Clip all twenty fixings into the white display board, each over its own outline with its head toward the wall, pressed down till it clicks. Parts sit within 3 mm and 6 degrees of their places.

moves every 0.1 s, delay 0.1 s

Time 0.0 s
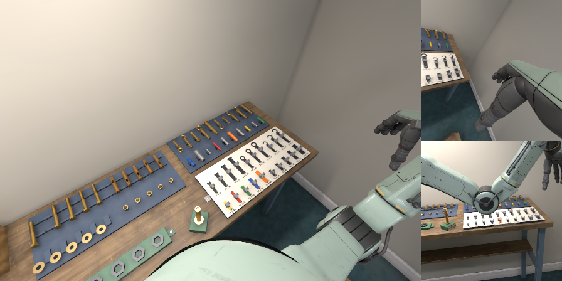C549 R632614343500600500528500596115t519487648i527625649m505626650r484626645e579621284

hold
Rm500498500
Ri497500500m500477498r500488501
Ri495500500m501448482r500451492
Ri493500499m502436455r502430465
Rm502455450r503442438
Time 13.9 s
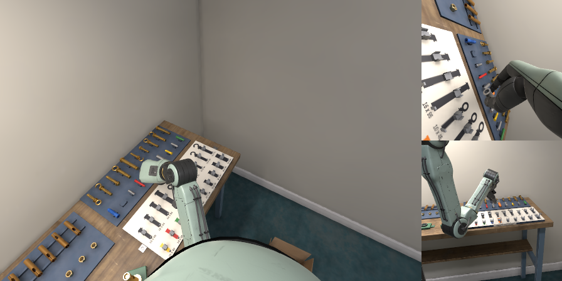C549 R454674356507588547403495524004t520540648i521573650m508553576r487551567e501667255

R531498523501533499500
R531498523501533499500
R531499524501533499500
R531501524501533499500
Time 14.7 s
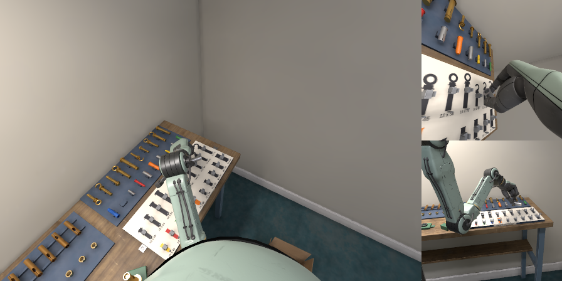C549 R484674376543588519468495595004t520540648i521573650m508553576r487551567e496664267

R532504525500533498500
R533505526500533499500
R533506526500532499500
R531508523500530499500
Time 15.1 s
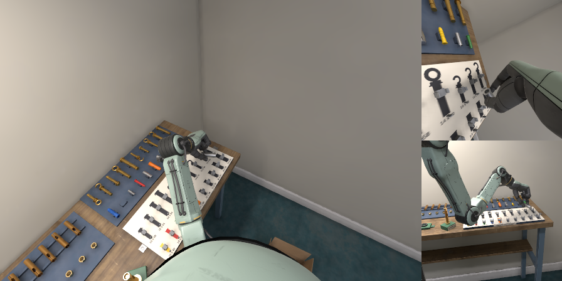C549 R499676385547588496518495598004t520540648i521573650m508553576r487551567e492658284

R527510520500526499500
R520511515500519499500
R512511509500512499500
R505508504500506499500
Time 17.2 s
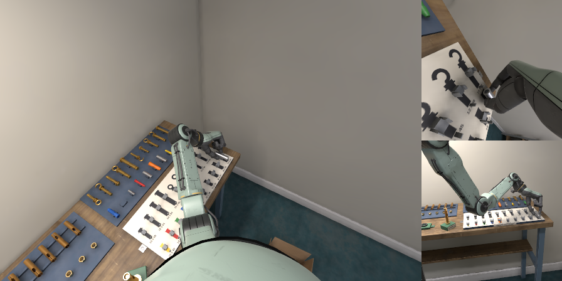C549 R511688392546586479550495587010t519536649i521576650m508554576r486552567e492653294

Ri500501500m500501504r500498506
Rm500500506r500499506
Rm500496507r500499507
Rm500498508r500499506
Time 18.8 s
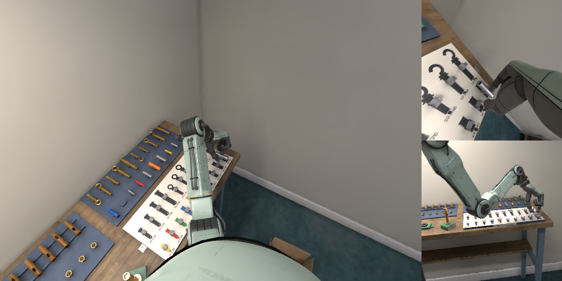C549 R512682386525594476550508586012t519534649i521577650m508553590r487548580e497654292

R502515497
R502515497i499504501
R501515497
R501515497i499506502
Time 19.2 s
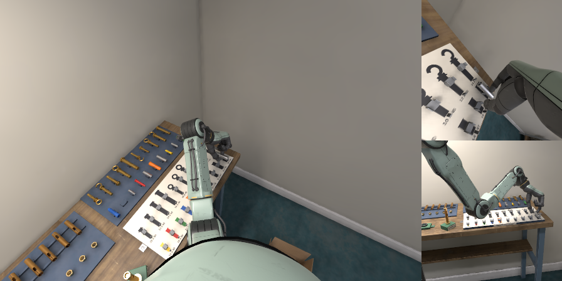C549 R513683387526594478550506586011t519534649i521575649m508553590r487548580e497655292

Ri499507502
R501513497i499508502
R501504497
R499493497i498509503
R487484497500501502500
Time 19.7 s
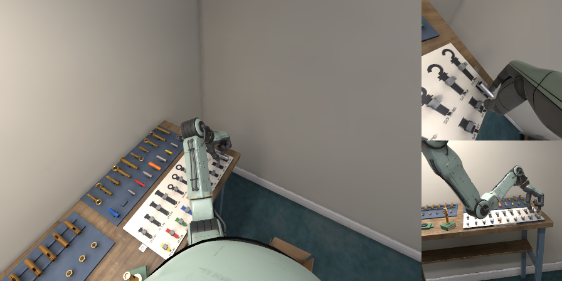C549 R512681386526594476550508586014t519534649i520581651m508553590r487548580e497655292

R470478496502501502500i500501500
R453482494504501502500i501496499
R441488494505501503500i501495499
R437494494505501504500
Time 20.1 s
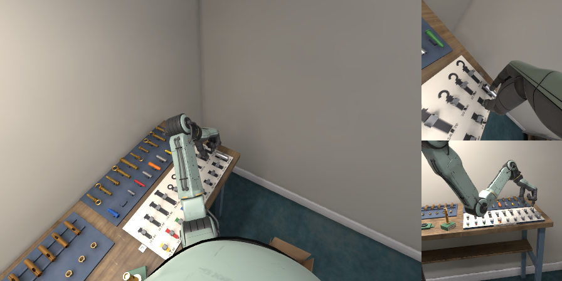C549 R493674384522596482551504586014t519534649i520580651m508553590r487548580e490654292

R438497494505501504500
R438499493505501504500
R438501493506501503500
R437504493506501503500
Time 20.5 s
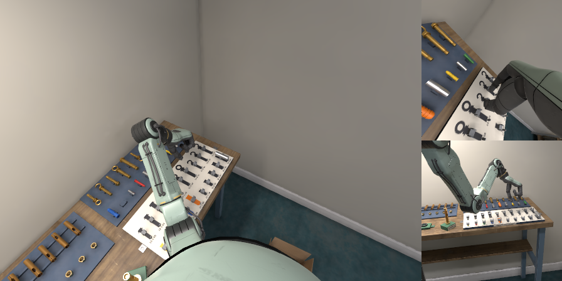C549 R465673382517598490553499585013t519534649i521579651m508553590r487548580e479652290

R438506493505501504500
R444510494505501504500
R453513495504500503500
R468514496503500503500
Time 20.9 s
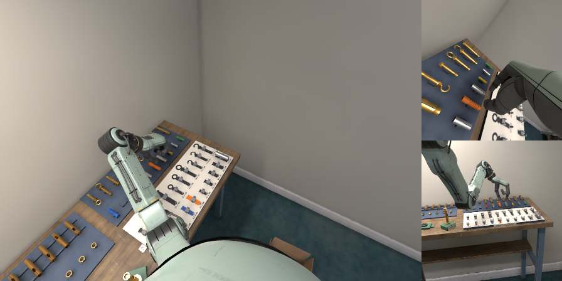C549 R440678379513599497554495584013t519534649i521579651m508553590r487548580e469650288

R482514498
R493510499501500501500
hold
R501501500
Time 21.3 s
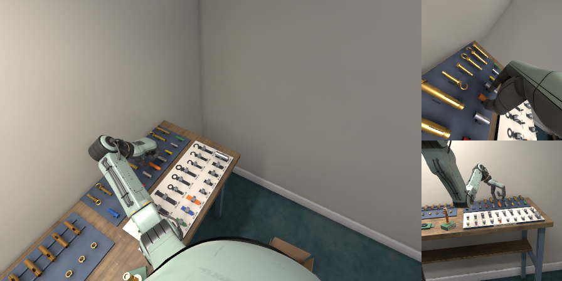C549 R435682379511599499554494584013t519534649i521579651m508553590r487548580e468650287

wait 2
R500500500
R500501500
R500507500
R500514499
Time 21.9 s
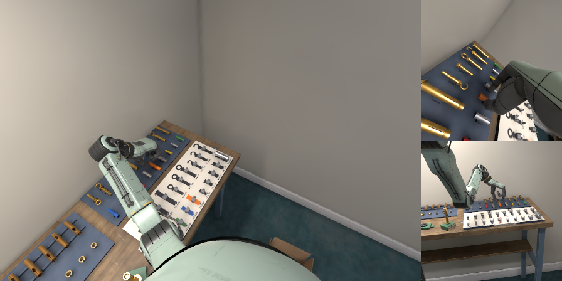C549 R435682379511599500554494584013t519534649i521579651m508553590r487548580e468650287

R501515499
R500511500t500501500i500497500
R500507500t500505500i500493500
R500504500
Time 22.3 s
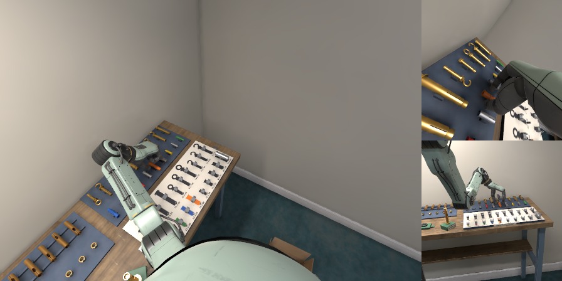C549 R435688379511599499554495584012t519534649i521577651m508553590r487548580e469651286

R500502500t500505500i501493500
Rt500504500i501493500
Rt500504500i500497500
Rt500502499i501495498
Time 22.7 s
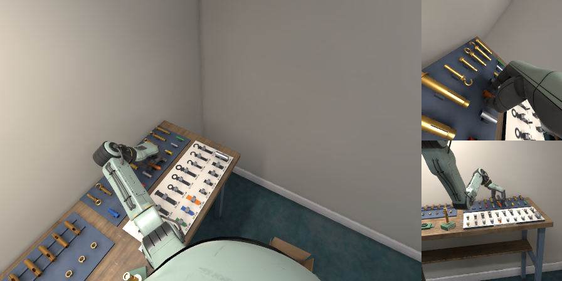C549 R435689379511599500554494584004t519539649i521571651m508553590r487548580e469651286

Rt501507498i502491497m500500497r500500498
Rt501511496i502486495m500499496r500500496
Rt501513496i502486495
Ri502486495m500500496r500500496
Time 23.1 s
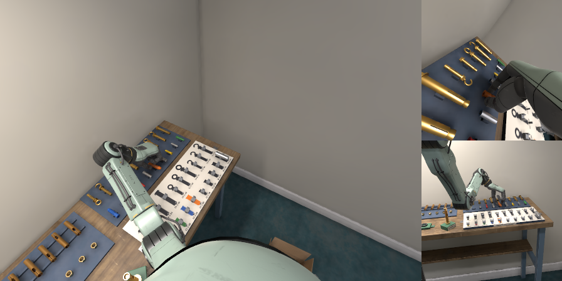C549 R435689379511599499554494584002t519540648i521569650m508552587r487549577e469651286

R500498499m500500496r500500497
R503489497m500500496r500500497
R508479493m500500496r500501497
R520473484t501509498i501490497m500500496r500501497
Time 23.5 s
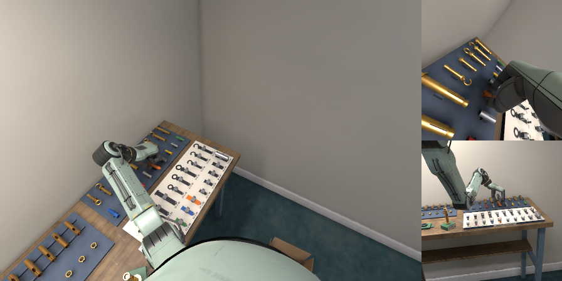C549 R436685378511599500554494584002t519540648i522569650m508552582r487549573e470652285

R531473474t501508498i501492498m500500496r500501497
R538478468t501509498i501490497m500500497r500501497
R541485466499501500500t502511497i502489496m500501497
R542492464t502512497i502487496r500501498
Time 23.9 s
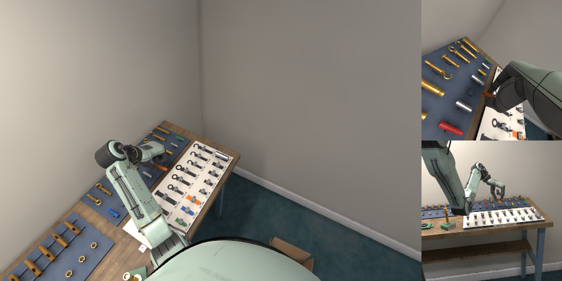C549 R450675366510599500554494584002t519539649i521569651m509553577r487550569e479659276

R542497464t502514496m500501499r500501499
R542502464499500499500i502487496
R541506465
R538511468
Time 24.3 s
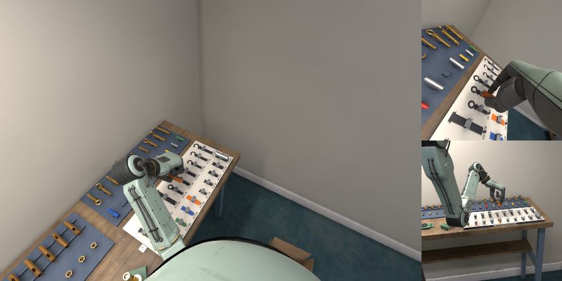C549 R468674350510599500554495584002t520540649i521569651m509554576r487551568e492665261

R532515473
R521516482
R511515491
R504510496t501511497i502488496
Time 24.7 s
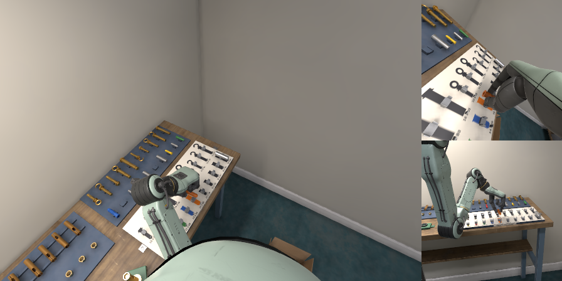C549 R479680340510599499554495584002t520540649i521569651m509554576r487551568e500667249

R501504499t501507498i501492497
R500501500t501506499i501494498m500500501
Rm500500502r500500501
Rr500500502
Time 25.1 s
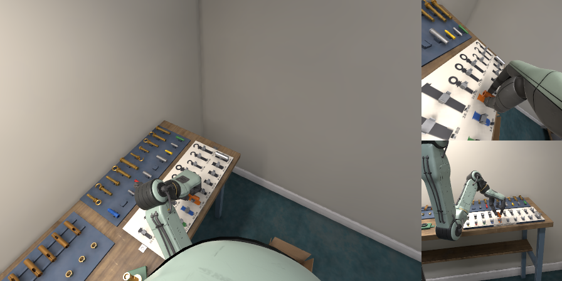C549 R480682340511599499554495584003t520539649i521569651m509554576r487551568e501667248

Rt501507498
R500501500
R501506501501503501500
R502511501501506502500t501505499i501495499m500500501
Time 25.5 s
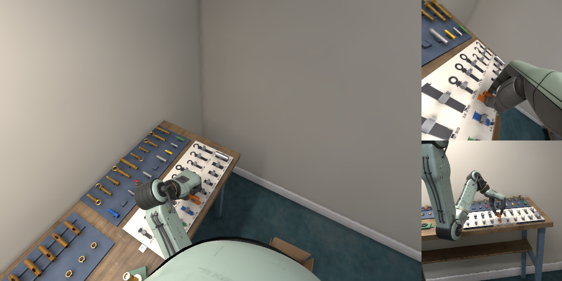C549 R480682340510599499555495584003t520539649i521569651m509554578r487551569e501667248

R501511501501504502500t500502500i500498500m500500501
R500509500t500499500i500500499m500500499
R501505500i500500499m500500499
R501502500t500501500i500499500
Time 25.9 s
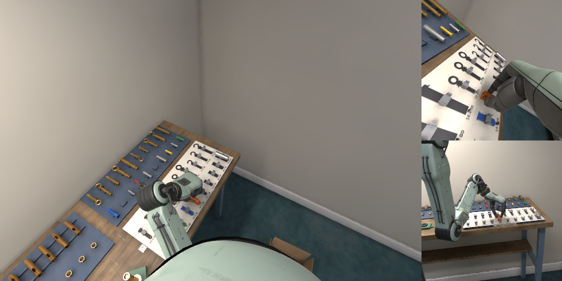C549 R480687340508600500559495581005t520538649i521570651m509554578r487551569e502667246

R501501499i500499500
Rt500499500i500501500
R500500500t500495499i499505499
Rt500494499i499508499m500501504r500498504
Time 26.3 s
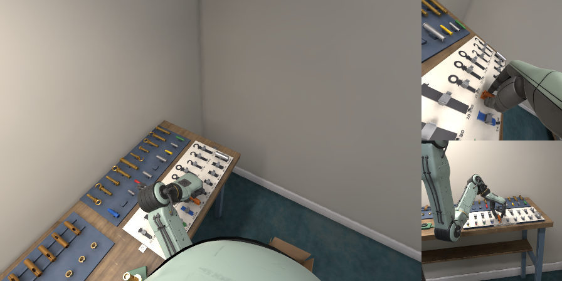C549 R481687340508600500559495581006t519537649i521571651m509554577r487551569e502667246

Rt500496500i499506500m499501505r500498507
Rt500501500i500502500m499499507r500498508
Rm500500505
Rr500500503
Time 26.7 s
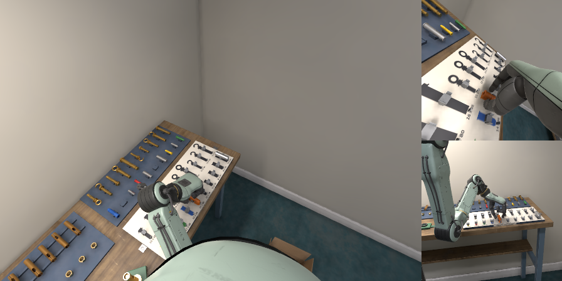C549 R481687340508600500559495581013t519534649i521578650m508553584r487549577e502667246

Rm500500503
Rr500500501
R500498500
R501488499498498501500m500500502
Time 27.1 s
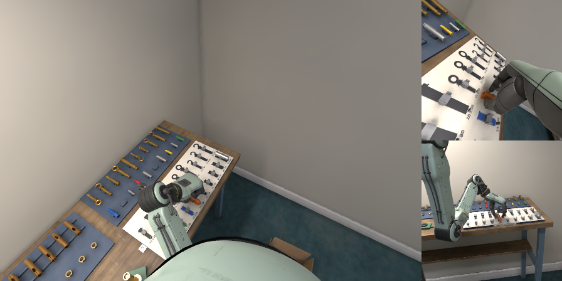C549 R481687340508600500559495581011t520535648i521577650m508553587r487549579e502667246

R501480497496496503500
R503484487494494504500m500499502
R504493478493493504500
R504500483495496503500
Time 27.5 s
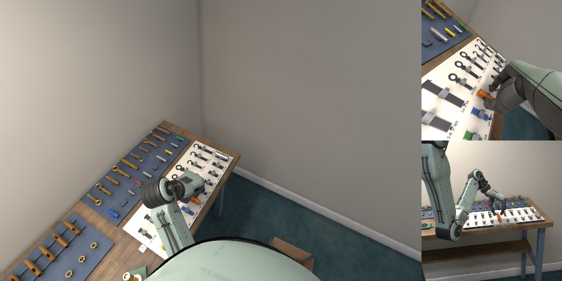C549 R482681334503600492552505585011t520535648i521577650m508553590r487549579e503667246

R502504494
R501509500499500500500
R501512501
R501513500
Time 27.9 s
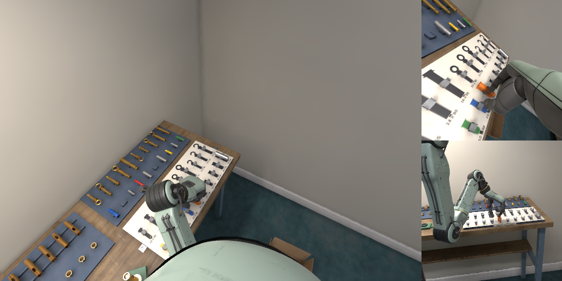C549 R482683333503600491551506586009t520535648i521574649m508552590r487549579e504667244

R501515499
R500515498i499505502
Ri498509503
R500508500t500501500i498509503
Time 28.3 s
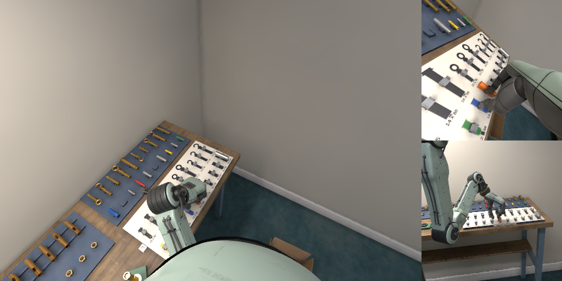C549 R483685333503600492551506586006t520535648i522569648m508552590r487549579e504667243

Ri498511503
Ri498513503
R499503501i498515504
R498494501i498517504
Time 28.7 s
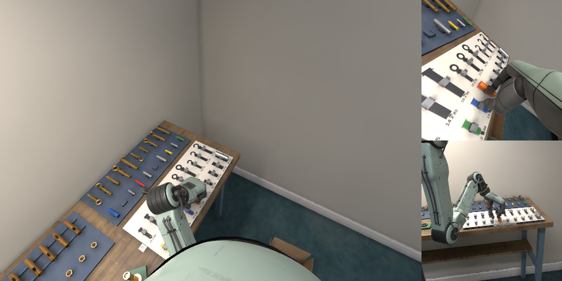C549 R482685333503600492551506586006t520536649i522570648m508552590r487549579e504667243

R498488502i498517504
R500488502i498515502
R501493501i499504500
Ri500493498
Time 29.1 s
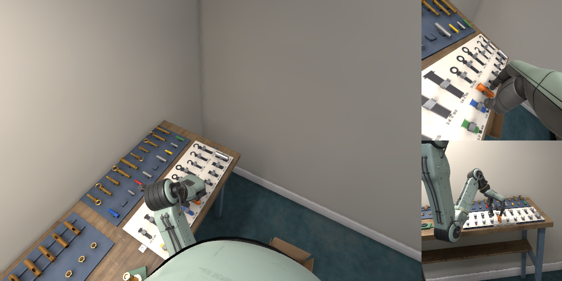C549 R482680332502600491551507586014t520536648i520586652m508552590r487549579e503667245

Ri501491498
Ri501493499
hold
hold
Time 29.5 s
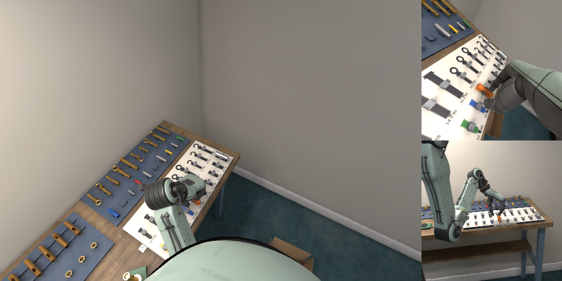C549 R482680333502600490551507586009t520536648i521577650m508552590r487549579e503667246

hold
R500501501
R500502502
R501504501
R501506500
R501509499
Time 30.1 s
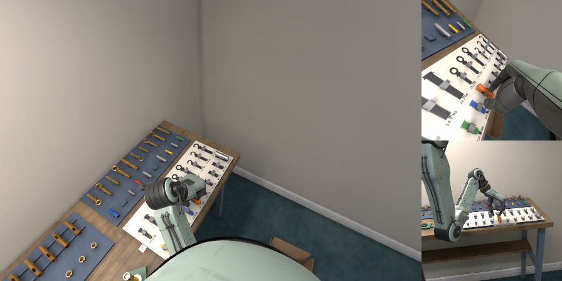C549 R482681333503600490551507586009t520536648i521577650m508552590r487549579e503667245

R501511499
R501513499
R501516498
R501516498i500503501
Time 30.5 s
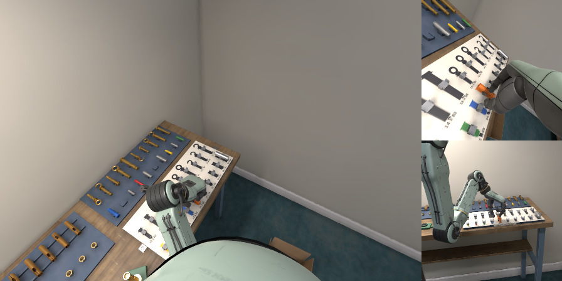C549 R483683334503600493551505586008t520536648i521574649m508552590r487549579e504667244

R500516497i499504502
Ri499506502
Ri499507503
R499513497i499508503
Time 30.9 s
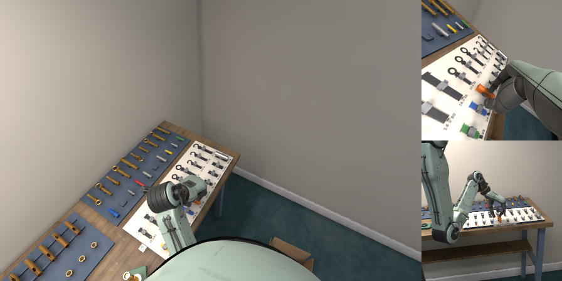C549 R483683335503600494551504586007t520536649i521573648m508552590r487549579e504667244

R500503497t500499500i499509503
R499491499t500497500i498511502
R492482510498500500500i498509501
R483477522500500499500i500500499
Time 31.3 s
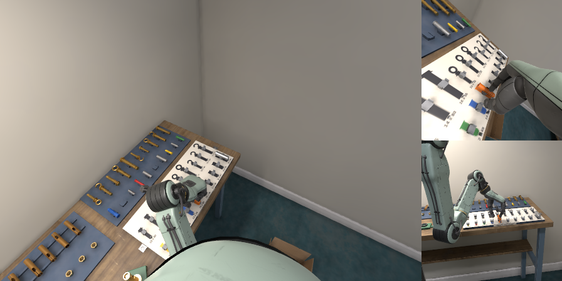C549 R482680334503600492551506586014t519534649i520582651m508552590r487549579e501667248

R474483533501500499500i501496499
R468489542501501498500
R465493546502501498500
R465496546502501498500i500499500
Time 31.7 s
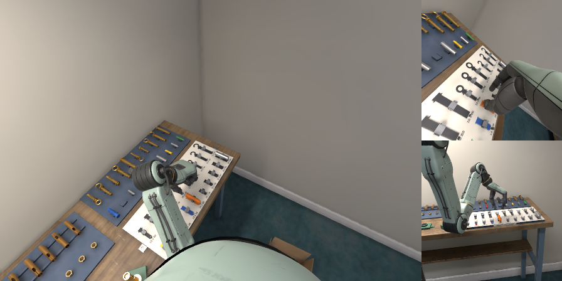C549 R471674350505600493552504585014t519533648i521580650m508552590r487549579e490663267

R466499545503501499500
R466501545503501499500
R465504546503501498500
R465507546503500498500
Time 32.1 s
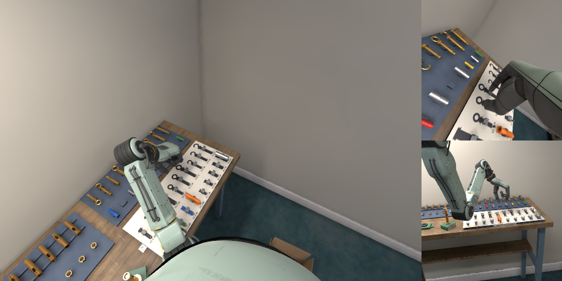C549 R456674370508600495554500584013t519533648i521579650m508552590r487549579e478655283

R469511541503500499500
R474513534503501500500
R482515523503500500500
R490515513
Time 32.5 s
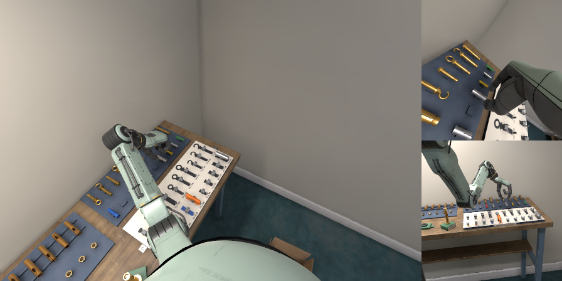C549 R443678387511599497554496584013t520533648i521579650m508552590r487549579e470647293

R496510505
hold
hold
hold
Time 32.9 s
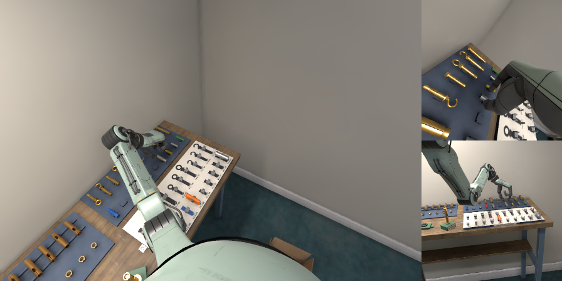C549 R441682389511599499554495584013t520533648i521579650m508552590r487549579e469647293

hold
R500508500
R500515500
R500515500
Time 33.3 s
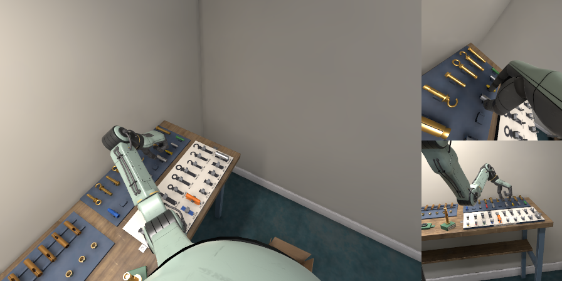C549 R441684389511599499554495584013t520533648i521579650m508552590r487549579e470648293

R500512499t500501500i500497500
R500508499t500504500i500494500
R500505500i500494500
Rt500504500i501494500
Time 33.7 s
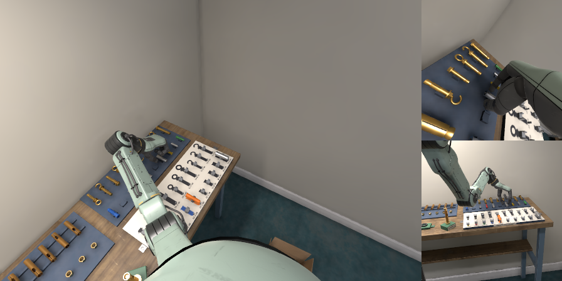C549 R441688389511599499554495584009t520536649i521575651m508552590r487549579e470648292

Rt500504500i501494500
Rt500504500i501494500
Rt500504500i500499499
Rt500502499i501495498
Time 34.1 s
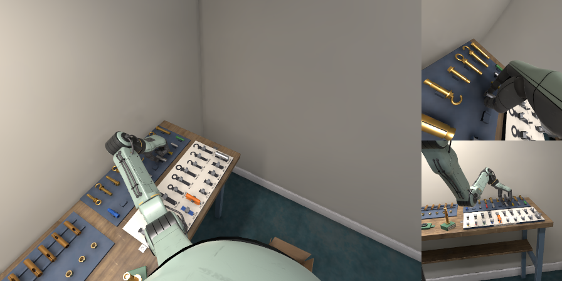C549 R441689389511599499554495584003t520539649i521571651m508552590r487549579e470648292

Rt500507498i501490497m500500497r500500498
Rt501511497i502485496m500499496r500500496
Rt501512496
R501498499t501512496i502486495m500500496r500500497
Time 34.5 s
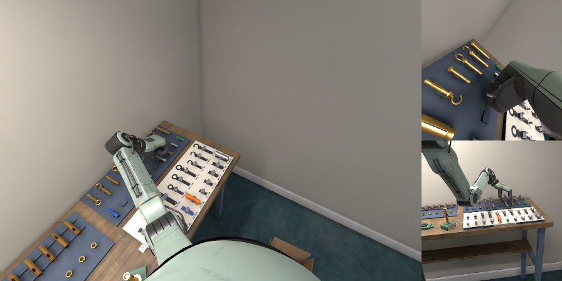C549 R441689389511599499554495584002t519540649i521569651m508552587r487549576e470648292

R505489498m500500496r500500497
R512478498m500500496r500500497
R528471497i502487496m500500496r500501497
R544471495m500500496r500501497
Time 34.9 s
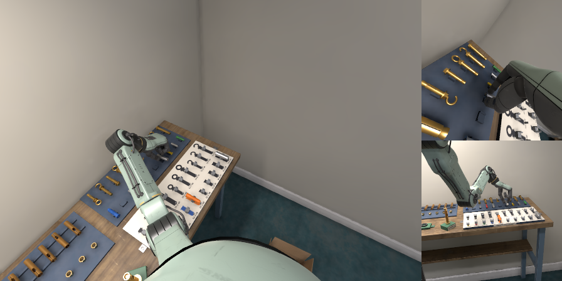C549 R445682389511599499554495584002t519539648i522568650m508552582r487549573e473650291

R554478494500501500500
R558485494m500501497r500501497
R559492493
R559497493
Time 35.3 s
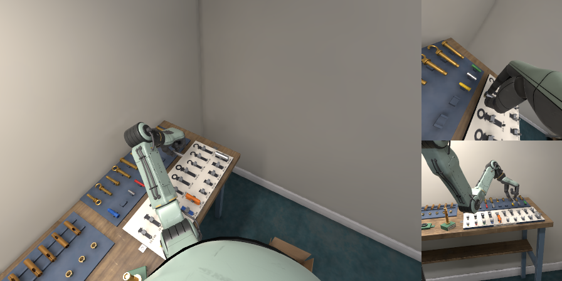C549 R469673386510599499554495584002t519539648i522568651m508553578r487550569e485655287

R559501493t502513496m500501498r500501499
R558505493
R553510493
R544514494
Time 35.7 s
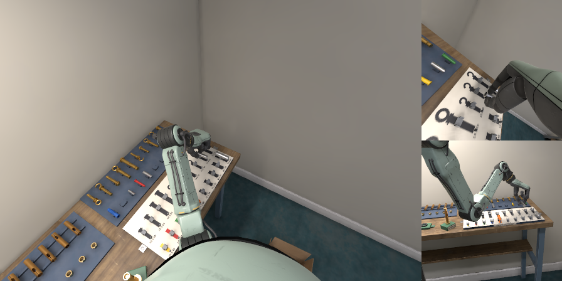C549 R495675383510599499554495584003t520540648i522569651m508554576r487551568e495660281

R529516496
R516516498
R506510500
R501504500
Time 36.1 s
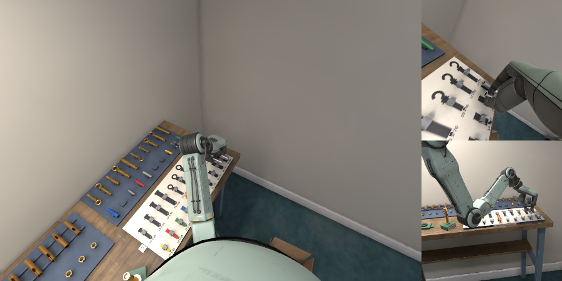C549 R506681381510599499554495584003t520540648i521569651m508554576r487551568e499662276

hold
hold
hold
R500506501
R500512502500501500500t501509498i502490497
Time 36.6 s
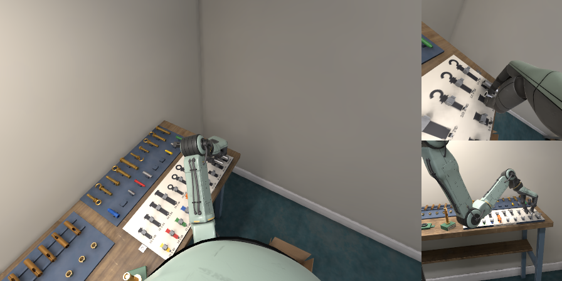C549 R506682381511599499554495584003t520540648i521569651m508554576r487551568e499662276

R500512502t500503499i500497499
R500509501t500501500i500499500
R500506499t500501500
R501502499t500501500i500499500
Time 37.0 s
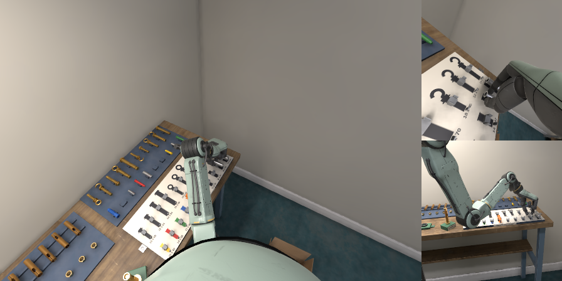C549 R506687382511599499555495583004t519538648i521570651m508554576r487551568e499662275

Rt500500499i500500499
Rt500498499i500502499
Rt500495499i499506499m500500502r500499501
R500500500t500494500i499509499m500499506r500498506
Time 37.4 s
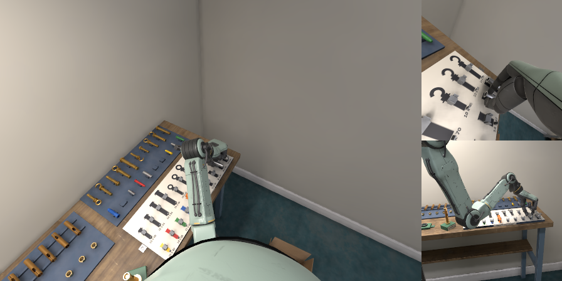C549 R506687381511599499555495583007t519537648i521571650m508554576r487551568e499662275

Rt500497501i499506500m500499505r500497508
Rt500500501i500502500m500499508r500498508
Rt500502500m500501505r500499506
Rt500503500m500501505
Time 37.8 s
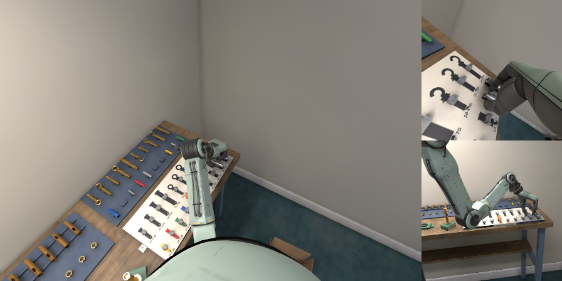C549 R506687382511599499555495583013t519533649i521578650m508552584r487548577e499662275

Ri500499500m500500503
Rm499500503
R500498500
R500489499498499501500m500500502
